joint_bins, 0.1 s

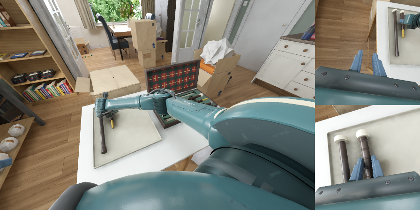R joints 68 7 -87 53 -142 61 70, 665 -62 23, 57 -10 -82, -17 -99 0, 22. L joints 28 65 -19 135 -119 81 32, 432 257 219, 58 -19 -79, -32 -95 -1, 25. Torso joints 356. Base. Head -35 43. Camera 97 -47 539, 60 -41 -68, -57 -82 0

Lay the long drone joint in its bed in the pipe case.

129 129 128 130 128 129 128 33 128 128 128 128 128 128 128 59 128 128 128 128 128 128
